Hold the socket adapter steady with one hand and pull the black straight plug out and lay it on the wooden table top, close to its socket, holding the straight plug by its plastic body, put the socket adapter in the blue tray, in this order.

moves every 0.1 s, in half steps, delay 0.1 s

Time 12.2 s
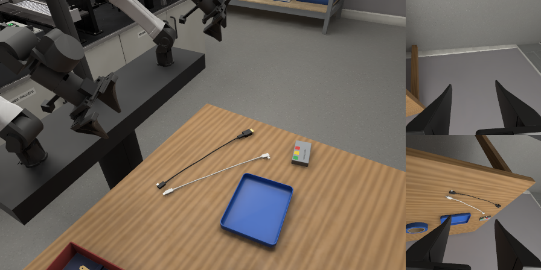C541 R442609393564576506528469591075 L516609523569573499524478594075

hold
R510500503500498500500 L505500489496498504500
R527498505500494502493 L511500473493496511496
R549500509500488504500 L522500445488492521500
R568502512498482502496 L531502418483488530497
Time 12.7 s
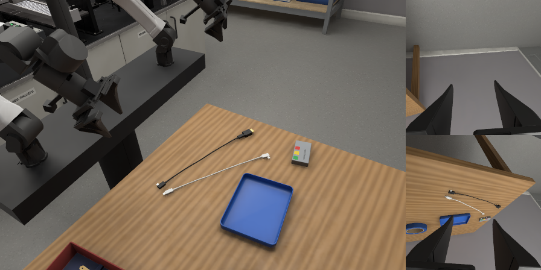C541 R444609394563577507527470591068 L517610520565576498524481595071

R584508517498478500500 L538506395482484534500
R595514521496474500496 L539510381482480538496
R601518525494472499500 L538516371484478540500
R604524527494472497496 L537520363487476542500
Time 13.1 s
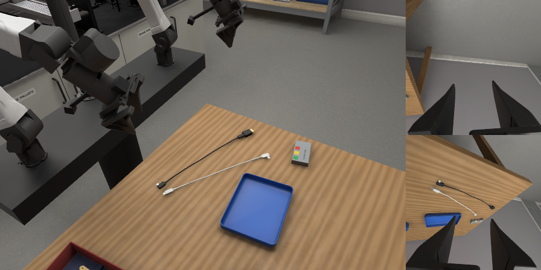C541 R460611397561578514513472595060 L525611500547588495515498599064

R604528529493470493500 L537526361488476540500
R602532531491470491496 L535530363490476537494
R600532531491470491500 L531534366490474537500
R602532531491470489496 L527538366490472537497
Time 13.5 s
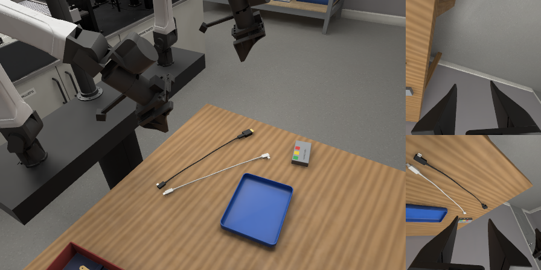C541 R475615401561576520498476597052 L531614479530595494502506600058

R602536529490468487500 L523542365490470537500
R598544529488468485495 L519548365490470537496
R594550532488466483500 L513554368490466539500
R590556534488466483497 L507558370491464541497
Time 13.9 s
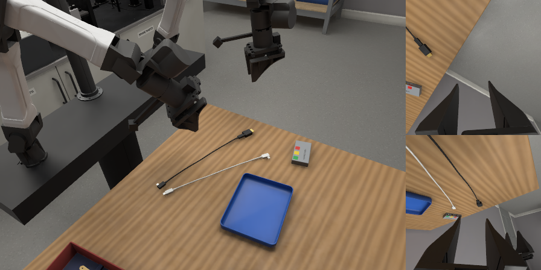C541 R492621406563573527479483596043 L535621456510599490482511598051

R584556535488466481500 L497562382493462543500
R574554532488468483497 L489564401495464545500
R557550528488470485500 L482560426499470542500
R545544523490474487500 L480552448500476536497
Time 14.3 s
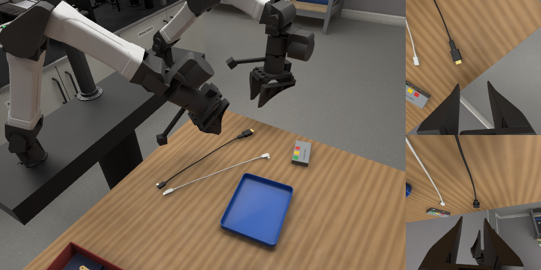C541 R506631411564569534459493591037 L535631436488598485459509591048

R532536518493480491500 L480540468501484528500
R522528516495486492500 L482528480502488520500
R515518510497490494500 L488518487501492512500
hold
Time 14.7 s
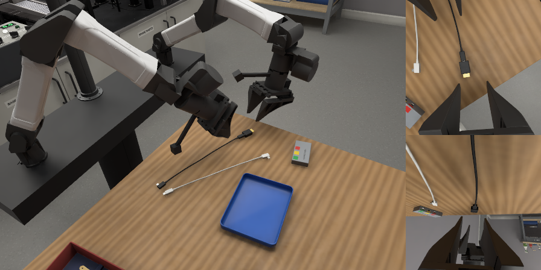C541 R511637414564567538449499586037 L533637431475595484449501586045

R507502505
hold
hold
R509504509500500500500 L495508494499498506500
R518510516500500502497 L495514491493496513497
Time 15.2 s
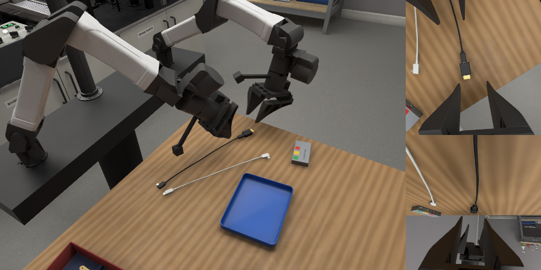C541 R511637414564567539448500586037 L532638430473595484448500585045

R533520524500500504500 L490522483488494519500
R544530531501500506500 L487528477483492528500
R546540533499500506500 L487530477481492528500
R542544532499500506500 L494532481483492524500
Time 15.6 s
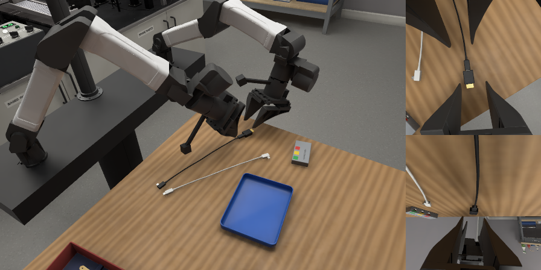C541 R517640418563568539448499586034 L531641427463590476445500584042

R533542524 L494532485488494515500
R526534517500502502497 L493532489495496511500
R515524510 L493528495
R509516505
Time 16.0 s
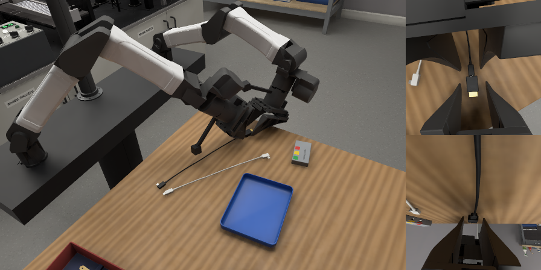C541 R523646422562569538449498586031 L529646425456584470443500582042

hold
hold
hold
hold
R500504502500500500494 L498510498500500502485
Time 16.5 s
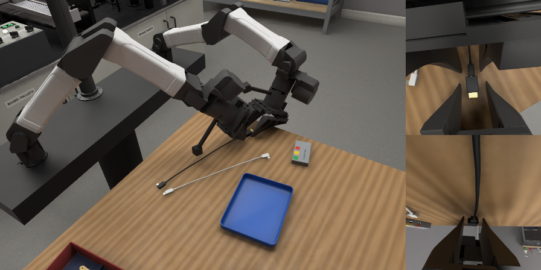C541 R523647422561569538449498586031 L529647425456584469443500582042

R498504502500500500489 L498506496500500502460
R498506502 L500506496500500502464
hold
hold
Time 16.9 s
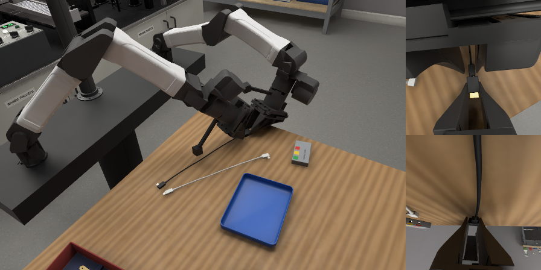C541 R523647422562569538449498586020 L529647425455584470443499582019

hold
R496506502500500502496
hold
R498506500500500502484
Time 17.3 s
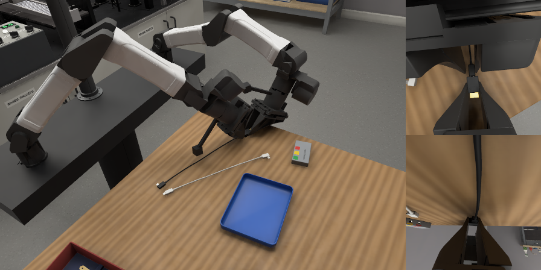C541 R523647422562569538449498586016 L529647425455584470443499582019

hold
R498504504
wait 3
R489512491497502506500 L511524507503500494500
R476520483495504513500 L524540517509498489500
R463528478494506519500 L533560528516500484500
R450536471493508525500 L545576539522500477500
R442542464491508531500 L556588548525498473500
R431546458490510535500 L563598555527498471500
R424548454490510539500 L565602557529498469500
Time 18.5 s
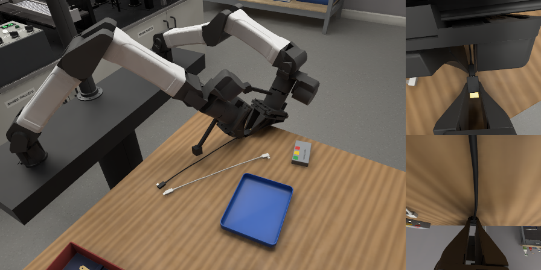C541 R523647421561569538450498586010 L530647425456585470442499581019

R420552451489510542500 L565604557
R418552449489512542500
R416552449489512542500 L563602557
R431546461493508531500 L556594550525500473500
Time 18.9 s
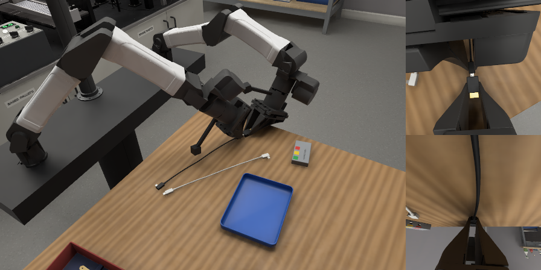C541 R521648419559573536451497587010 L530648425457585470442499581019

R452534481498502518500 L545584543522500477500
R465524496499498506500 L532568531518500482500
R479516506502496496500 L518552520513502488500
R489506509503494490500 L505538509509502495500
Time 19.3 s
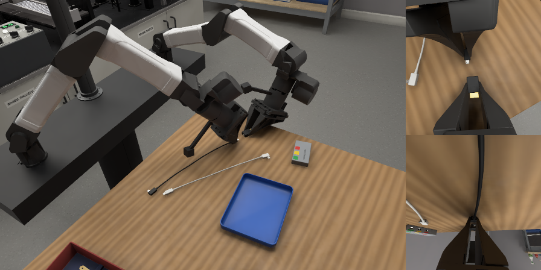C541 R517648417557574535452496588010 L530647425456585470442499581019

R497498512505492487500 L496526500504504500500
R497496512 L496524498
hold
R496496504502498498500
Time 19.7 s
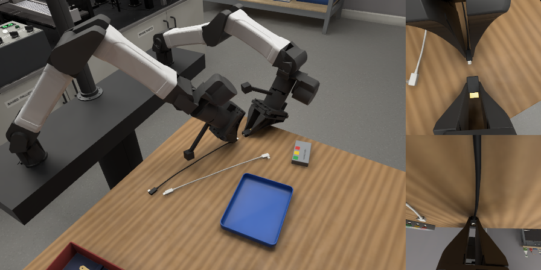C541 R517647418562569538449498586010 L529647425455584470442499582019

hold
L500526502
R499496506500498500510 L500524502504502498510
R500496504500498500508 L498516500502500500508
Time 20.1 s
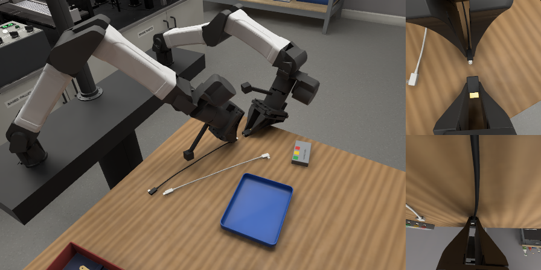C541 R517648418562569538449498586010 L529647425455584470442499582019

R500496500500500500515 L498508498500500500514
L496506498
hold
hold
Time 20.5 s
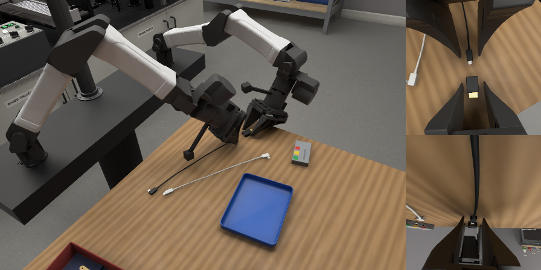C541 R517648418562569538449498586031 L529647425455584470442499582035

R502496502500500500505 L500506498500500500504
R509490505 L502494502500500498500
R517484510500502502503 L509480509498498496503
R534484520 L510462521497498494500
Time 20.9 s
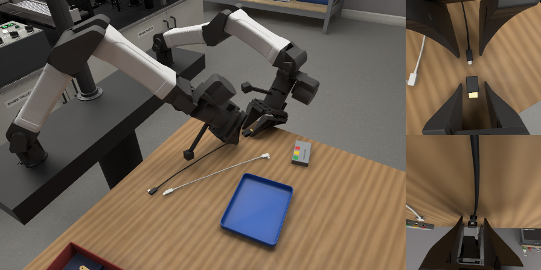C541 R517647419561569538449498586036 L529646425455584469442498582038

R544490529 L514448535499498494503
R544504533 L512436551
R540516532500498502503 L507430566498498496503
R531522525 L493432577500500500500
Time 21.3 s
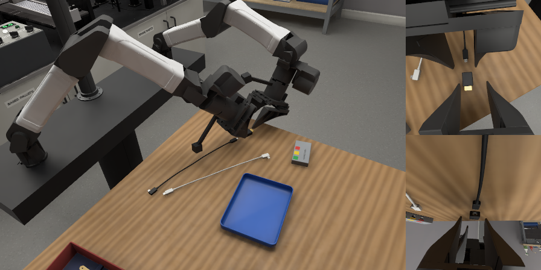C541 R525644423562569538449498586042 L531638431457585468441500581047

R522522516500500500500 L481436585500502500503
R513516509 L468448588
L460458587502504500500
L458474575502502502500
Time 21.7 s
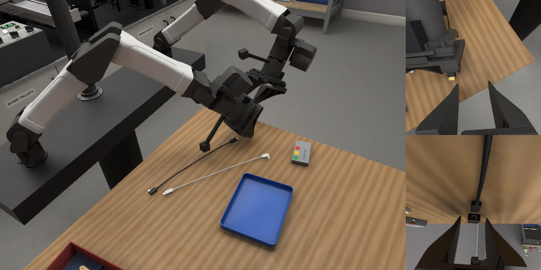C541 R528647426562569539449498586042 L529629444457585468441500581050

L464486558
L474494537500502500500
L486496518500502500503
L497496506
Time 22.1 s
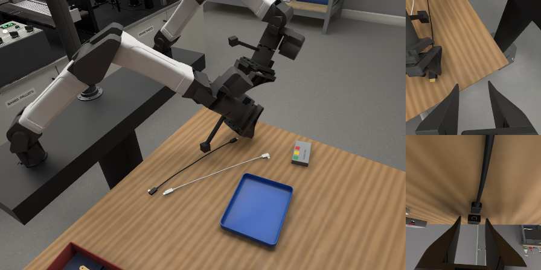C541 R529647426562569539449498586042 L522626454455584470442499582050

hold
hold
L500496502500500498500
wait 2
L500498502
R502504502500500500486
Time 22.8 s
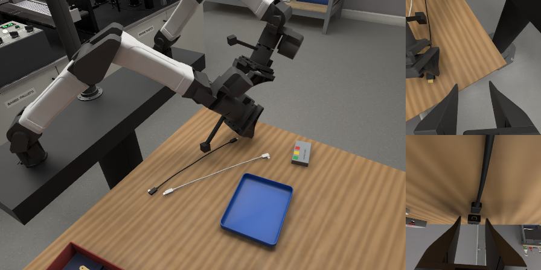C541 R529647426562569539449498586042 L522626455455584470443499582053

hold
hold
hold
R502504504500500500472
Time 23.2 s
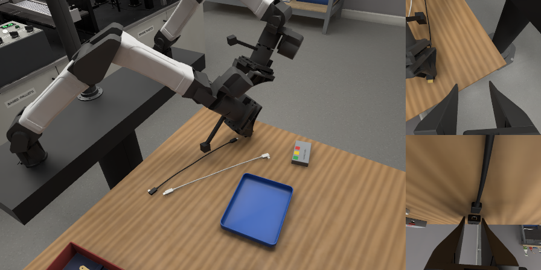C541 R529647425562569539449498586028 L521626455455584470443499582053

hold
hold
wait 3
R504480498500502500500
R505456489500504498500
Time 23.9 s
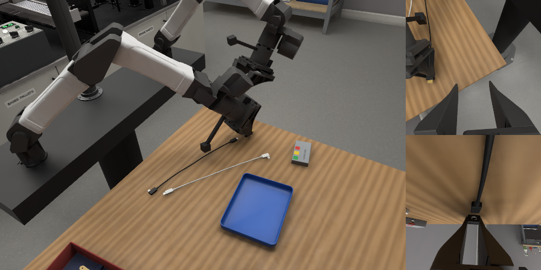C541 R529647425562568539449498586019 L521626455455584470443499582053

R501436476502504498500
R501422454502506498500
R504420425502508496500
R503426401500510496500
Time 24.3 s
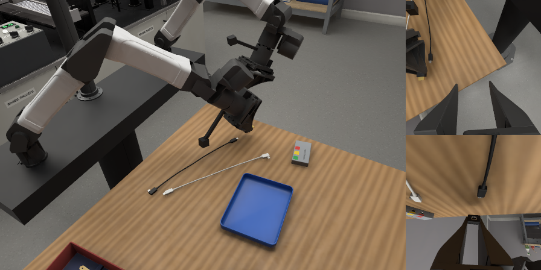C541 R529639420562569537451497587019 L522626455455584470443499582053

R501440385500510496500
R500456377500510498500
R498478373500508500500
R496492374500508502500
